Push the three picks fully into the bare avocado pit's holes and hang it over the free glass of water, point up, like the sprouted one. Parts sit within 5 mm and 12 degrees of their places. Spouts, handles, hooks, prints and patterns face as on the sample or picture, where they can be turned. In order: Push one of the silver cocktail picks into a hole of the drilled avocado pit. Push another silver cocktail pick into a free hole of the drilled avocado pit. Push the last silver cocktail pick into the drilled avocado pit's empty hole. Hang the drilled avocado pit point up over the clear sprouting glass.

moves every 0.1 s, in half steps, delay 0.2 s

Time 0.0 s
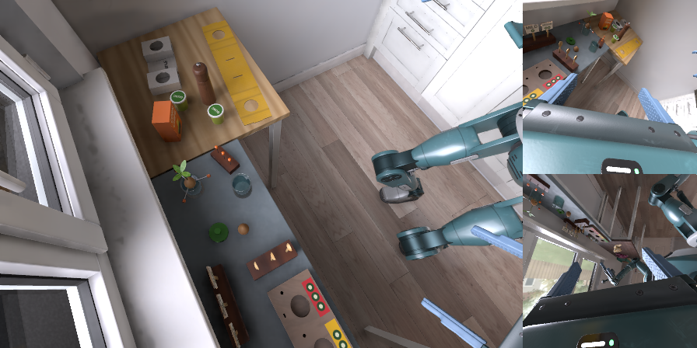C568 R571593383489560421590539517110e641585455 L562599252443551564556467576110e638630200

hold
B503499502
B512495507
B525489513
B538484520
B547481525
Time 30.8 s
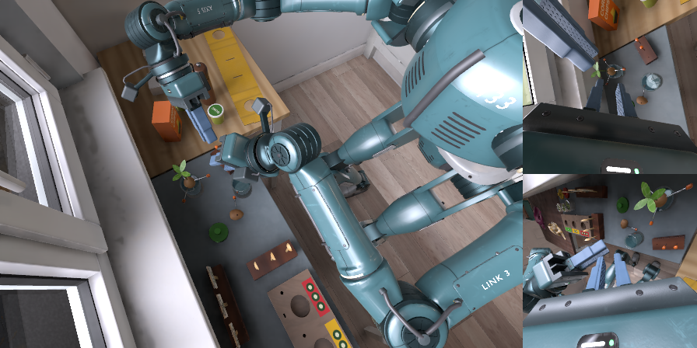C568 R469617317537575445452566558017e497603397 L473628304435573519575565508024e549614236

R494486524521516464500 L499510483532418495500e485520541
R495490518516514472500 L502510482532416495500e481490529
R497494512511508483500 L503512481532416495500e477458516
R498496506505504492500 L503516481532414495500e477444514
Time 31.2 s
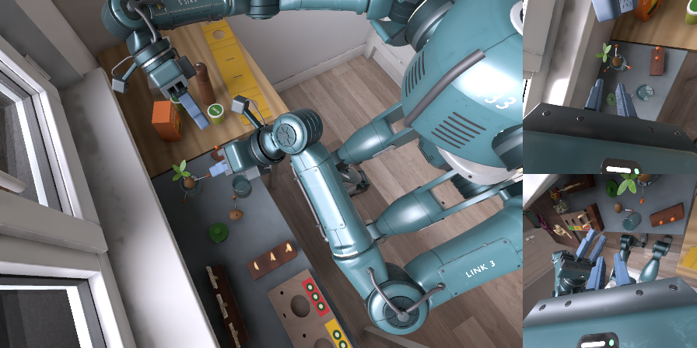C568 R467614322550571451476566571017e496599393 L473630301434575496557554562024e546617243

L504524476533414493500e480450516
L505530477533414493500e483450515
L508532477532414495500e486466517
L507532478534414496500e489482521
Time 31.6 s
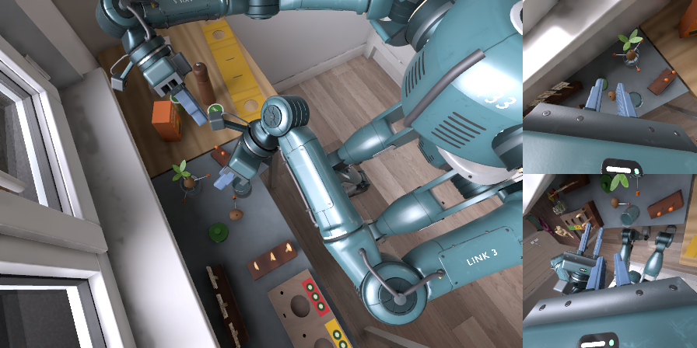C568 R467613323552571452480565573017e496598392 L474635296447581476508533594024e542606246

L509534479534414496500e491498521
L509536482532416495500e494500517
L508538484533416493500e496512517
L506540487532416495500e500522514
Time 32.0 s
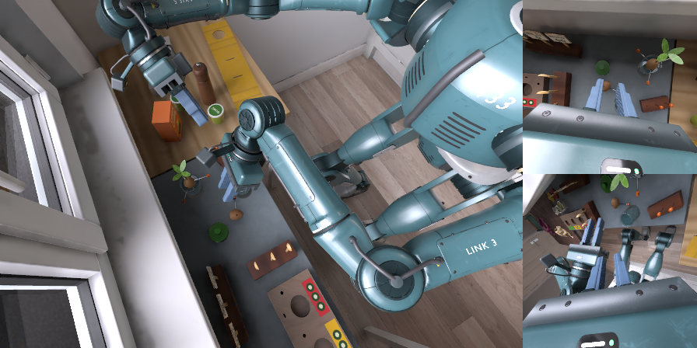C568 R467614323551571452479565573017e496598392 L476643292468590470450511586024e540604251

L508546491532418495500
L506550494532418495500
L505552496532418495500
L505552496531418496500
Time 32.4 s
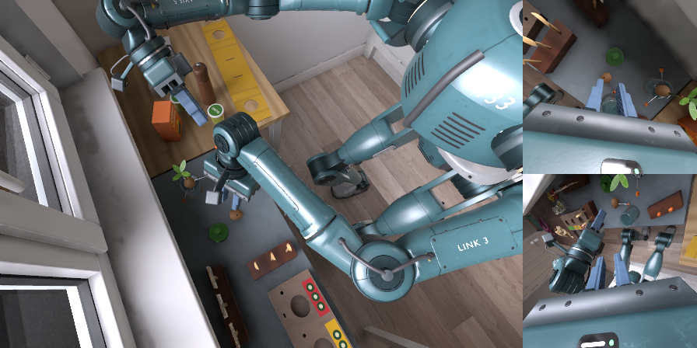C568 R467613323551571452479565573017e496598392 L477652290489597479409499542024e540610253

L505548496529424495500
L504536498522442495500
L500524500514462497500
L500510500507482500500
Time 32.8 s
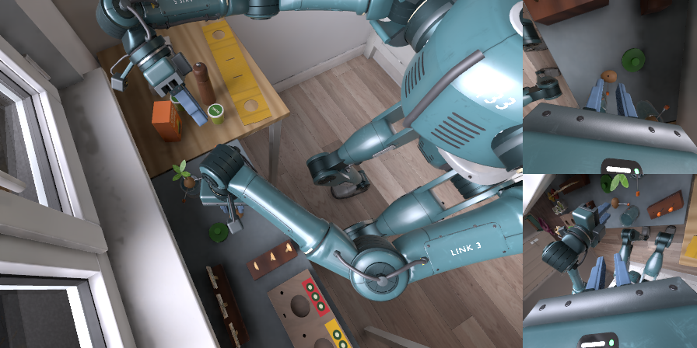C568 R467613323551571452479565573017e496598392 L478662289500600497401500490024e542618253

hold
L500500500
hold
L500500500500500500530
